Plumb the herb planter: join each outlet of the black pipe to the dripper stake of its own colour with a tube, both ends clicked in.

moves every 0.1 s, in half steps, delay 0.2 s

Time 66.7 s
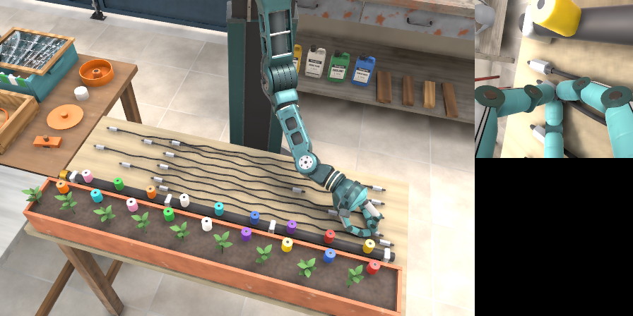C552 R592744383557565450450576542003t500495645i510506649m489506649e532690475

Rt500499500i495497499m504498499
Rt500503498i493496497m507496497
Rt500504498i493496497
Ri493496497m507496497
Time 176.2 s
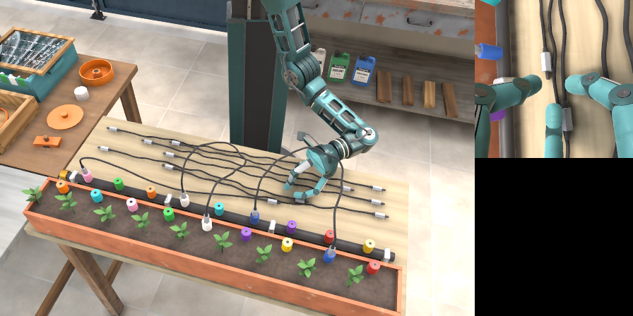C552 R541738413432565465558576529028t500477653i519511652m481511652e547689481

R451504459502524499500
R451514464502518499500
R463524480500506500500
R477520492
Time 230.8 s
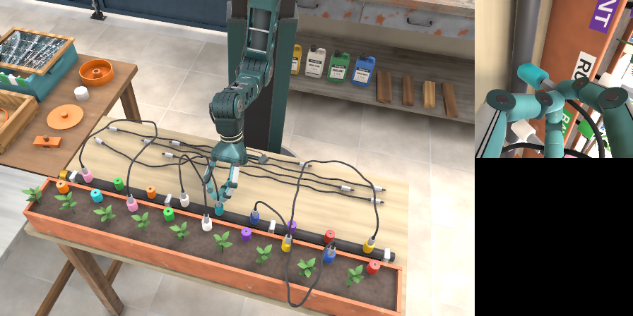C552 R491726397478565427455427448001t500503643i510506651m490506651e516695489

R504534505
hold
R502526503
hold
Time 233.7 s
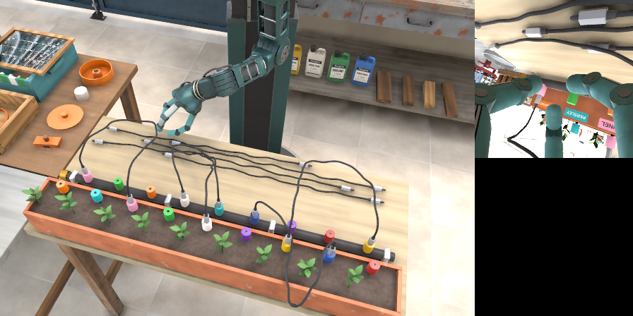C552 R445726461434567467547503412030t500478652i520512652m480512652e530696518

R443524524569476519500
R443522517568476515500
R441522511567476511500
R435524503566476509500
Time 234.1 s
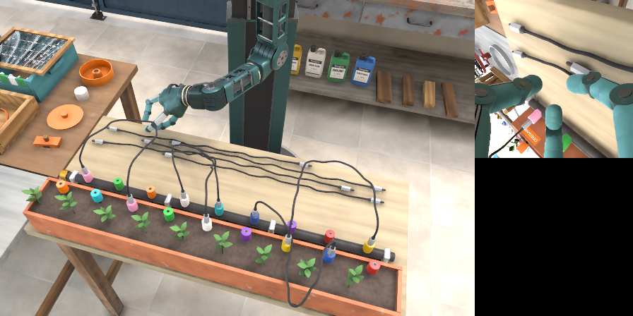C552 R432731468429569489558549435030t500478652i520512652m480512652e528696513

R430526492565478507500
R426526477552482504500
R426522462537486500500
R435512458
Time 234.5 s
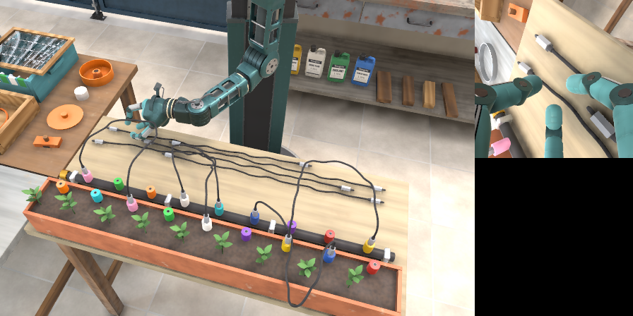C552 R418736468425566510563574476030t500478652i520512652m480512652e520697504

R449502460
R472498478
R493498493
hold
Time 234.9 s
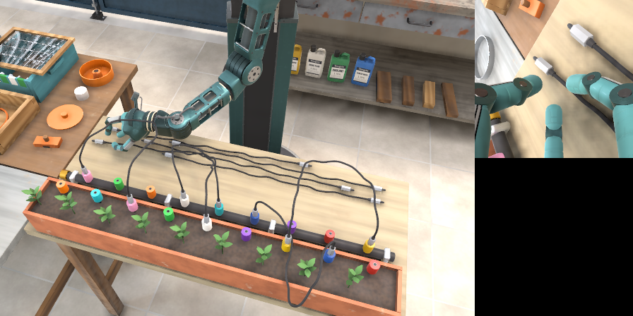C552 R404738460425565514564576488030t500478652i520512652m480512652e507694493

hold
hold
hold
R490500510500480500500
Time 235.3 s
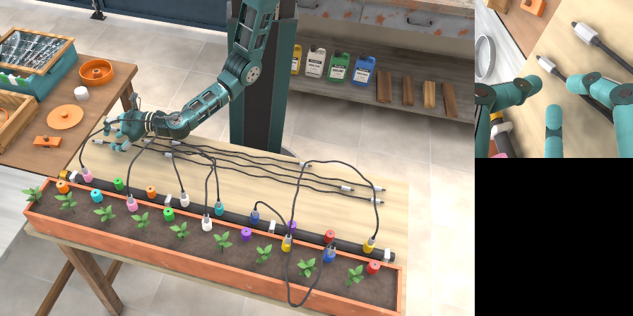C552 R404738460425565514564576488030t500478652i520512652m480512652e506694492

R479500518501460502500
R478498524501454502500
R478500521500456500500
R471516511500472500500
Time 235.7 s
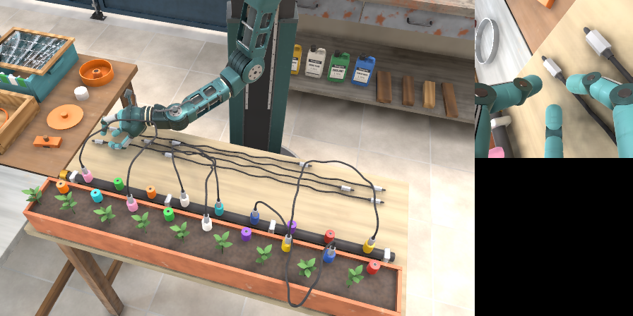C552 R401738462424565500565576500030t500478652i520512652m480512652e508695496

R464532499
R469528491
R478518494
R490508497
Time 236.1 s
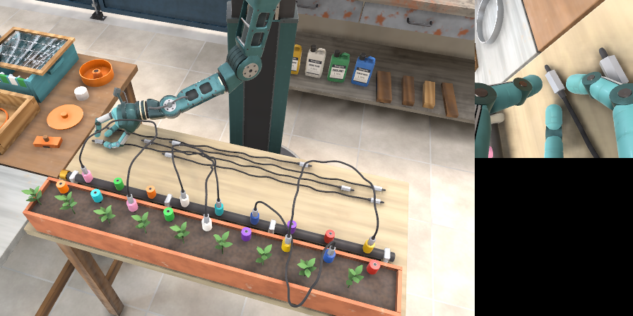C552 R395742464425565488564576511030t500478652i520512652m480512652e507695499

Rt500503500i498499500m501499500
Rt500504499i496498499m504498499
R500506500t500513494i485491492m515491492
Rt500526486i470483479m530482479
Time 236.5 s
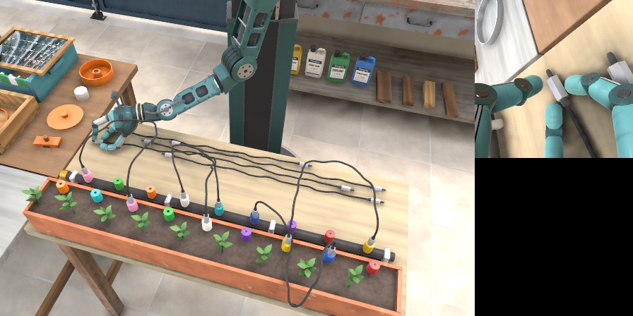C552 R393743463425565488564576511026t500479652i518511652m482511652e503694497

Rt500527482i468481473m532481473
R500500500t500517489i471483476m530483476
R502502499i470483475m531482474
Ri469482473m532482472
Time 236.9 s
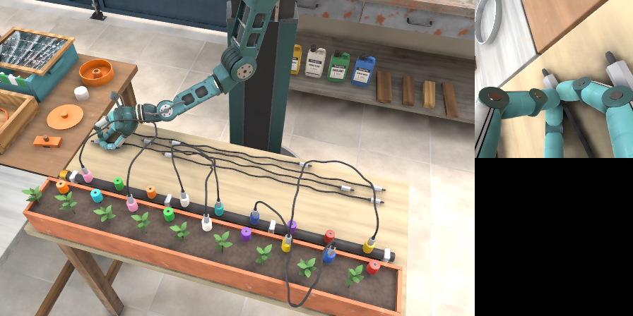C552 R393744463425565488564576511000t500499642i510506648m489506648e503694497

Rt500512493i468481471m533481470
R500502500t500513492i467481470m534481469
Rt500514491i466480468m534480467
Rt500515489i465480466m536479465
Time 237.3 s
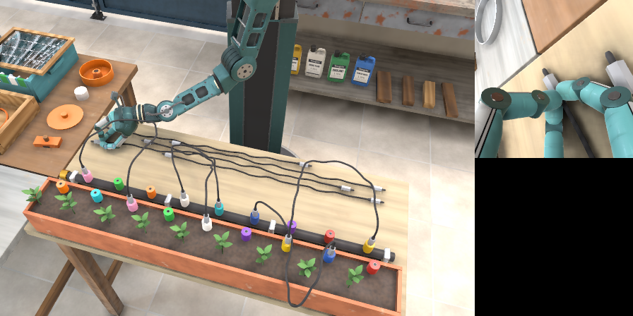C552 R393744463425565488564576511000t500500642i510506649m490506650e502694497

Rt500516489i464479465m536479464
R500500500t500517488i464479464m537479463
R500484500t500518487i463479462m538478461
R508470501t500518486i462478460m539478459
R546472509t500519485i461478459m539477458
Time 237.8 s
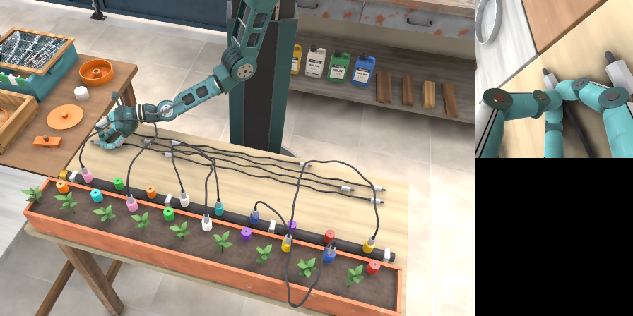C552 R393744463425565488564576511000t500501643i510506650m490506650e503694497

R586482519t500520484i461477457m540477456
R595478545492504503500
R576464564482512506500t500521483i460477455m541476454
R532440541464522509500t500521482i459476453m542476452
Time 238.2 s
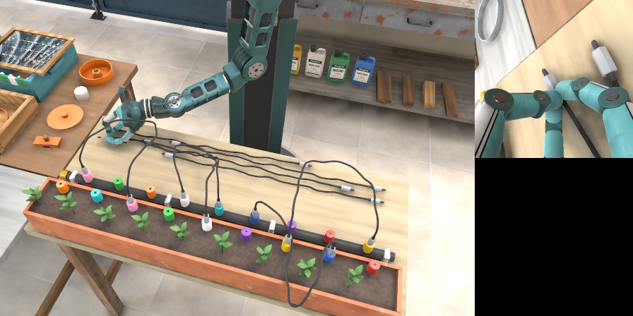C552 R402739465425565488564576511000t500501643i510506650m490506651e514696502

R488422501450530509500
R462416471442534505500t500523481i458476451m542476450
R454418454440534499500t500523480i458476450m543475449
R454420444443532492500i457475448m543475447
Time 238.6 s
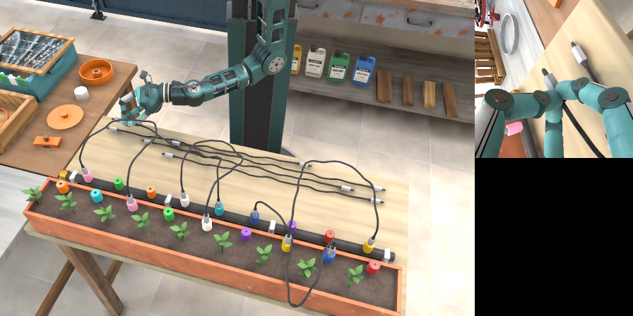C552 R411727472419557484559579482000t500501643i510506650m490506651e525697508

R457422435442532485500
R462428427442528475500
R468436419445524468500
R478446412446518463500
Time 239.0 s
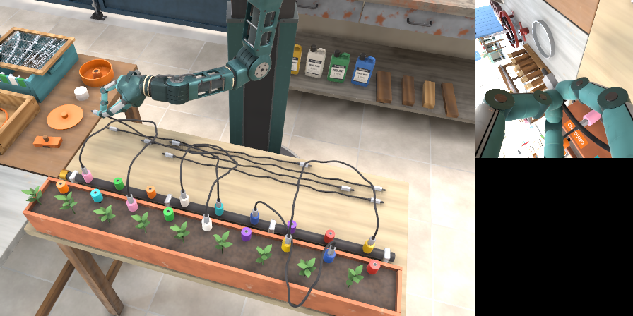C552 R401709461417552481551558437000t500501643i510506651m490506651e511696499

R490456408448514459500
R503466406450512455500
R516476402452508451500
R524486401457506447500
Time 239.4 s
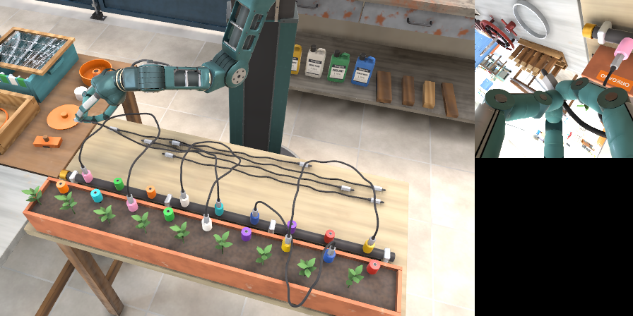C552 R396697442428562468549514414000t500501643i510506651m490506651e494689484

R529492400460506445500
R536498400463504443500
R541504403468504442500
R543514412473504446500
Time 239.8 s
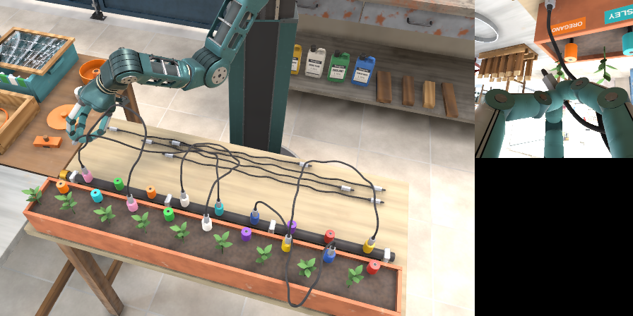C552 R401694420450570449540466415000t500501643i510506651m490506651e481678472

R538524423477506455500
R527538448483504470500
R514544472491502484500
R506530491497502492500
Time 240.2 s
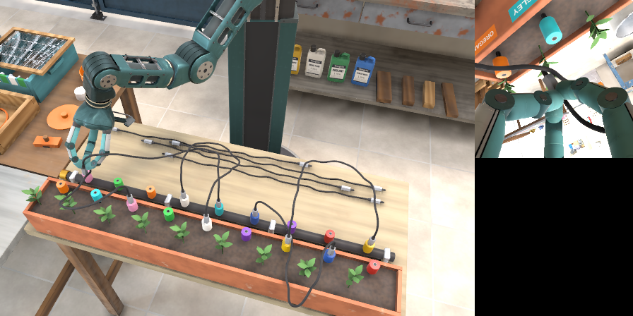C552 R410697399476572435517437424000t500501643i510506651m490506651e473668464

R502510499
hold
hold
hold
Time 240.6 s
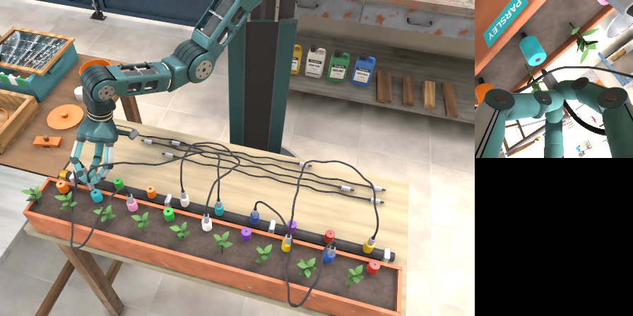C552 R411703396480571432511433427000t500501643i510506651m490506651e473667464

hold
hold
R500508503496500495500
R500514503495500489500
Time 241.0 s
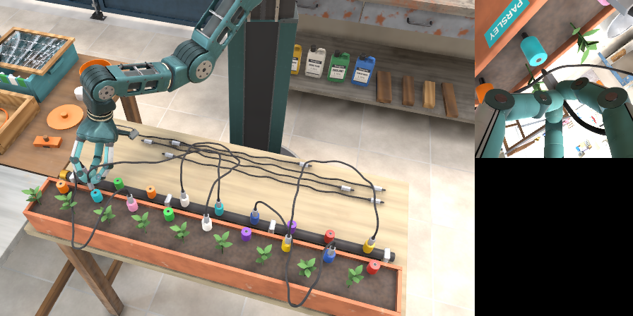C552 R411703396480571432511433427000t500501643i510506651m490506651e473667464

R500516503496500491500
R498514501
R501514502
R501512502
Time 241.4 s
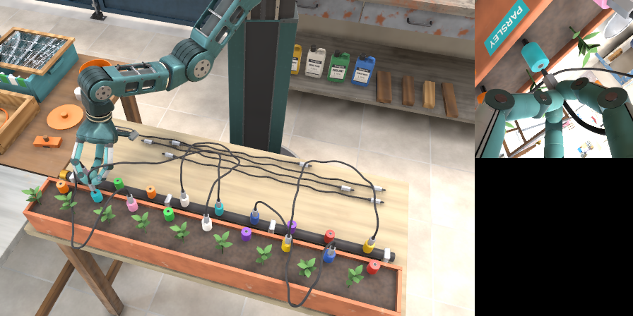C552 R411705396484570430508430429000t500501643i510506651m490506651e472667465

R501514502
R502520503
R501524504
R500526503
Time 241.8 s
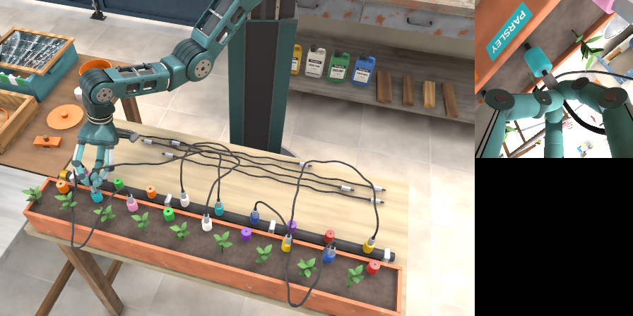C552 R412707396484569430508430429000t500501643i510506651m490506651e472668465

R501530504
R504536505
R504540505
R502542503
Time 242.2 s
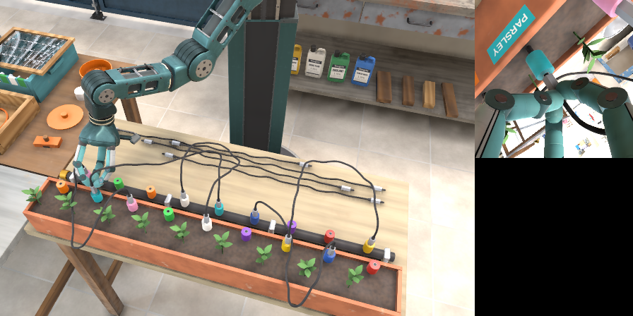C552 R412708396483568429509429430000t500502643i510506651m490506651e473668466

hold
R505536506
hold
hold
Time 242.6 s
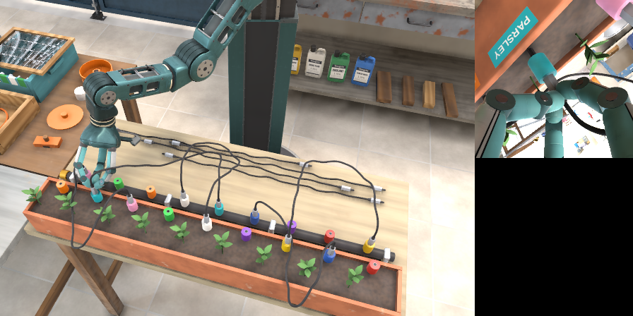C552 R412710396483567428509428431001t500503643i510506651m490506651e473669466

hold
R502518503503500498500t500519484i459476454m541476453
R500502503500500500500t500505497i473484478m528484477
R500498503t500483507i499500497m501499497
R501496509t500475510i510506502m491505502
R507488530i511507502m489506502
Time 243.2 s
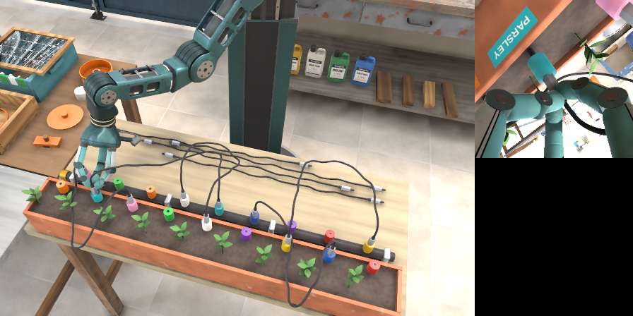C552 R412709396483566427509428432001t500502643i510506651m490506651e473670467

R514480549501498502500i511506503m490506503
R519472568502496506500i504502501m496502501
R526466577507494513500t500499500
R532462581519492526500i499499500
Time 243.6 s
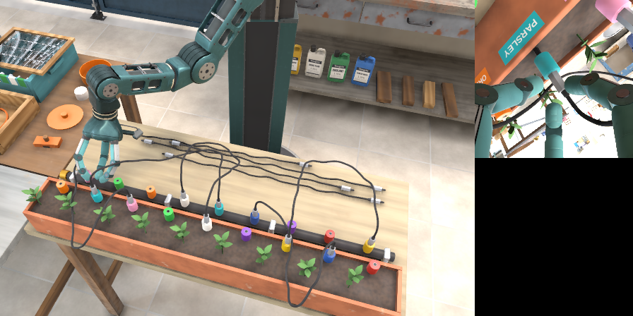C552 R413707402483567428510428431028t500478653i520511652m481511653e475674471

R536460580529488540500
R544462577537488547500
R554468577542490551500
R561474577546494550500
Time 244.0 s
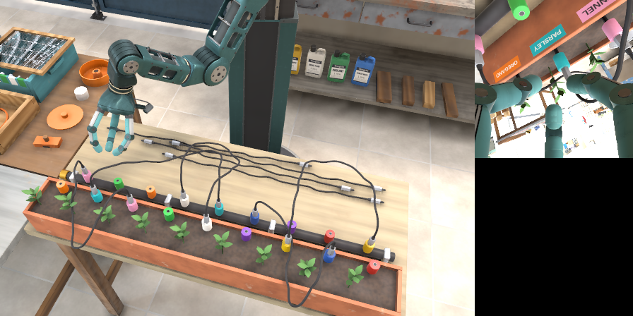C552 R419699420474572435527441424030t500477653i520512653m480512653e484682477

R568482577550496545500
R578496574554492540500
R587514568557488535500
R587532555558480529500
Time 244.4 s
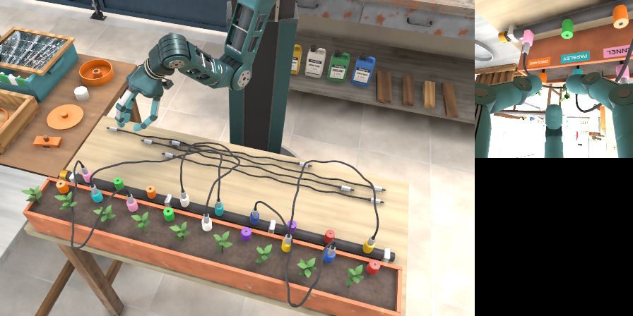C552 R432694437451577459545482413030t500477653i520511653m480512653e501690482

R584546541560474525500
R576554529560468521500
R568556522556462519500
R559560517555458517500
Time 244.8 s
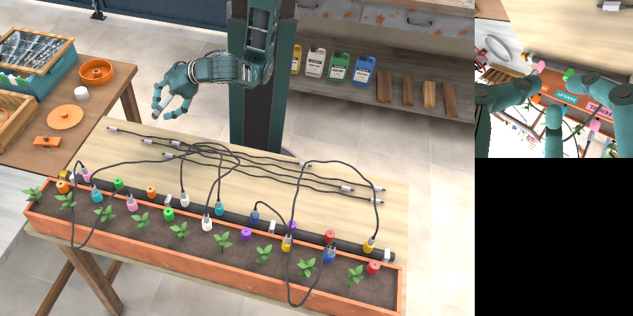C552 R450699450437576485556530423030t500477653i520511653m480512653e518696496

R555562512552456517500
R549562506548454515500
R542564499545454514500
R525570490538456515500
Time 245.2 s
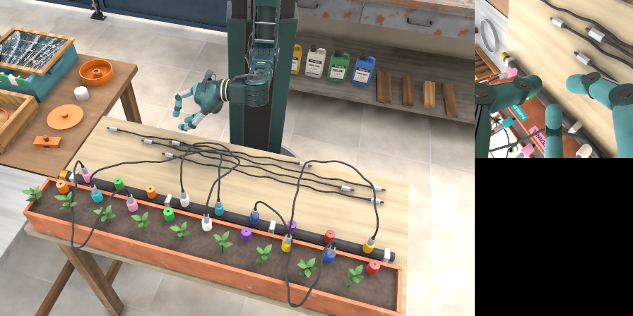C552 R464712454430571496567564462030t500477653i520511653m480512653e522696513

R504572482528464512500
R482560486516478505500
R470542492
R478522496
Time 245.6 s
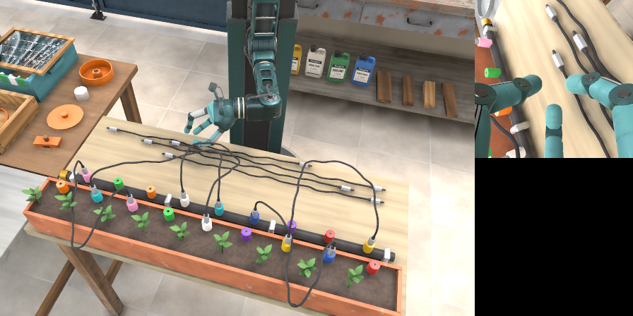C552 R469727452424565493565576504030t500477653i520511653m480512653e521695522

R492506499
hold
hold
R471522494500504500500
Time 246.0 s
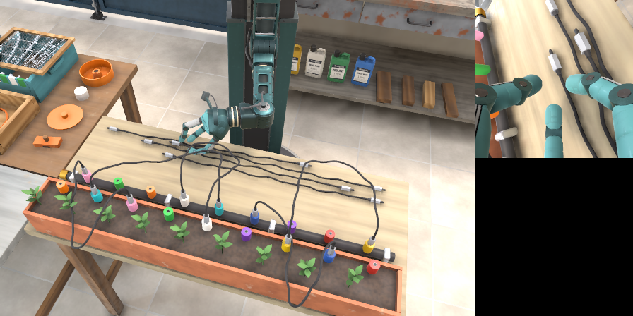C552 R465732451424565492564576508030t500477653i520511653m480512653e522695521

R445542488499508498500
R441546491
R453538492
R466528497
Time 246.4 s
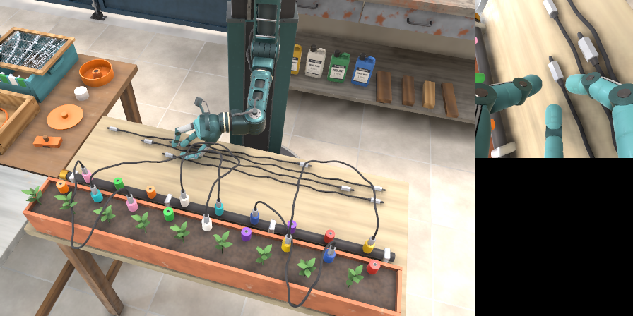C552 R457738449425565494565576505030t500477653i520511653m480512653e523696517

R479516498
R490508500
Rt500503500i498499500m503498500
Rt500507497i493496497m508495496
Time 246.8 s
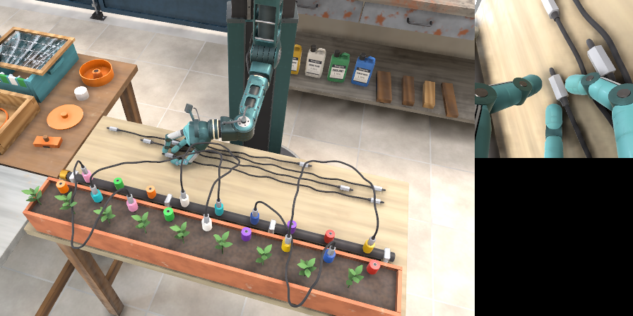C552 R451743449425565494565576505029t500477653i519511652m480511653e524696513

R499506498t500516493i482490490m519489489
Rt500526485i469482478m531482477
R500502500t500525484i470482475m530483475
R500502500t500516489i468482473m532482473
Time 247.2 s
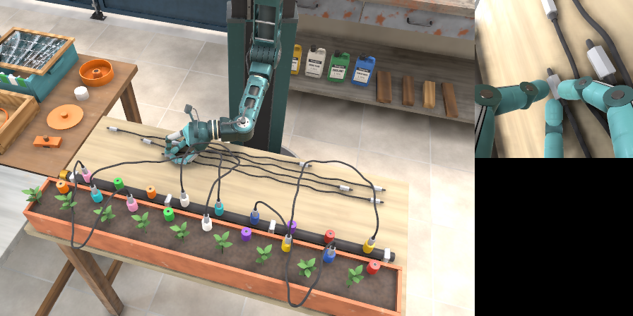C552 R451744449425566494565576505007t500490648i511506649m489506648e524696512

Rt500511493i467481471m533481471
R500502500i467481470m534481470
Rt500512492i466480468m535480468
Rt500513491i465480466m536480466
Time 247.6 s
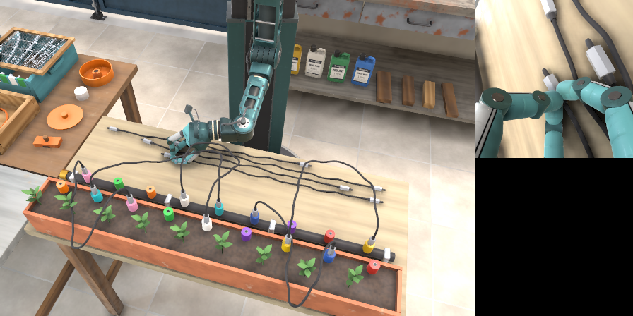C552 R451744449425565494565576505000t500501642i510506649m490506649e524696512

Rt500514490i464479465m536479464
Rt500515489i463479463m537479462
Rt500516488i462478462m538478461
R500498500i462478461m538478460
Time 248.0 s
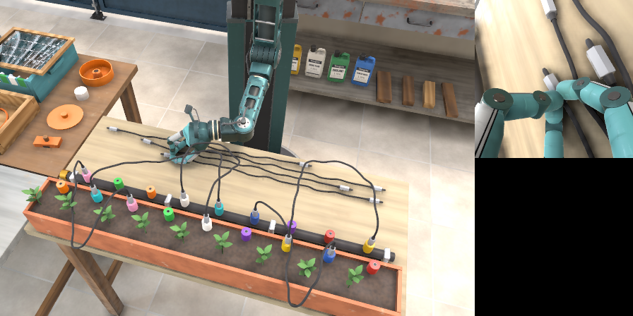C552 R451744449424565494565576505000t500501642i510506650m490506650e524696512

R500472500t500517486i461477459m539477458
R497440500500502500500t500518486i460477458m540477457
R492418496488510494500t500518485i460477456m540477456
R486412491472518486500i459476454m541476454
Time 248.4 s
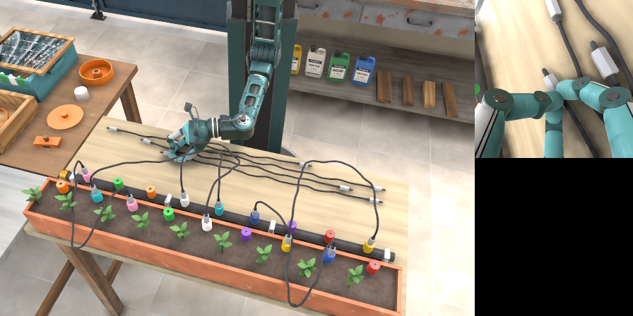C552 R451740449425566494565576505000t500502642i510506650m490506650e524696513

R477426482461528477500t500519484i459476453m541476453
R474448474453534470500i458476452m542476452
R472464468451534466500t500520483i458476451m542476451
R472472468451534466500t500520482i458476449m542475449
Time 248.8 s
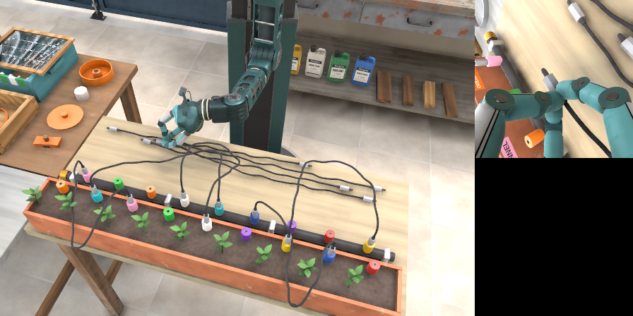C552 R447723446433573490573564477001t500502642i510506650m490506651e523697511

R472474468451534464500
R474476467452532461500
R474478464452530458500
R473480460453528455500
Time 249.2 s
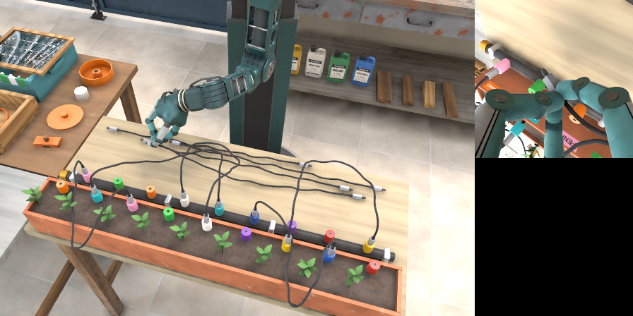C552 R442718439449582475575528440001t500502642i510506650m490506651e517696498

R477480455454524454500
R482482451456520450500
R490486445457514447500
R498494440460508448500
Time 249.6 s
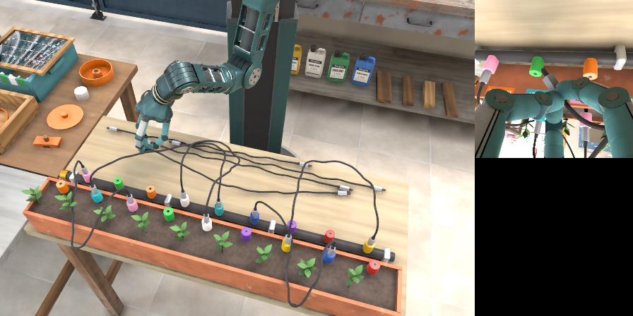C552 R437713429470583453562480424001t500502642i510506650m490506651e506693487

R511508437464502450500
R521522440470498455500t500521482i457475449m543475448
R521538458480498470500
R515546477490498483500
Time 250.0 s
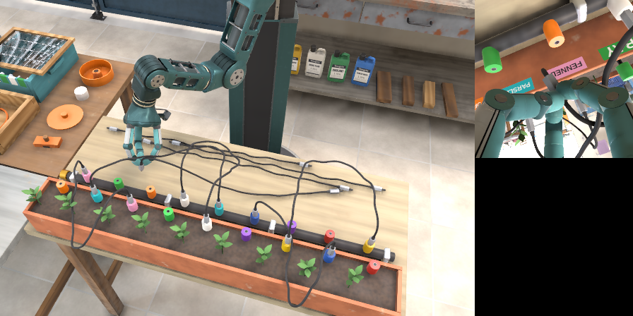C552 R438713415496572431543439434001t500502642i510506650m490506651e494688482

R509532491
R503510498499500498500
hold
hold
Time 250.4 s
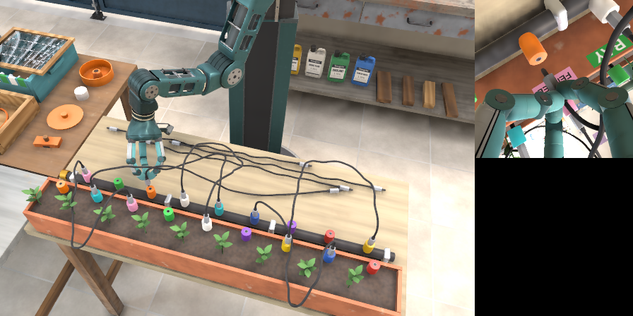C552 R440720411505567426536430439001t500502642i510506651m490506651e493688482

hold
R501508502496500495500
R501516502494500492500
R500518503
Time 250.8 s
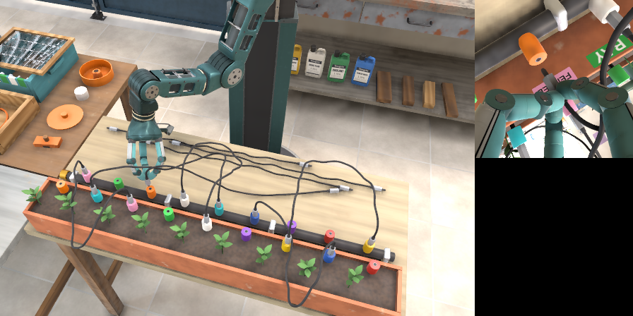C552 R441720410505567426535429439001t500502642i510506651m490506651e493688482

R500516503499500498500
R500512500
R500512500
R501514502
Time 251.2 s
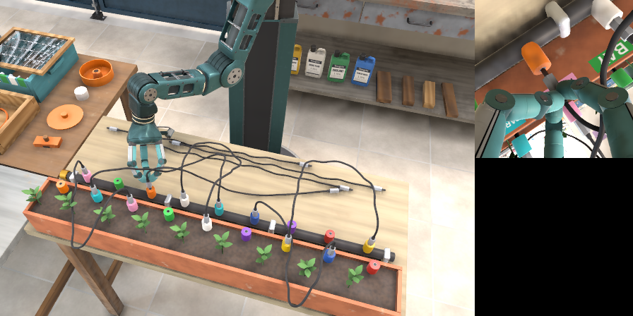C552 R441724411508565424533426441001t500502642i510506651m490506651e493688484

R502518503500500500500
R501522504
R501526504
R501530504
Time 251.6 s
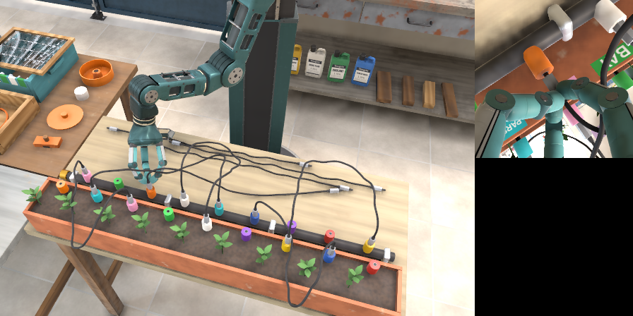C552 R441725411507563423533426442001t500503642i510506651m490506651e493689484

R502532503
R502526503i456475447
hold
hold
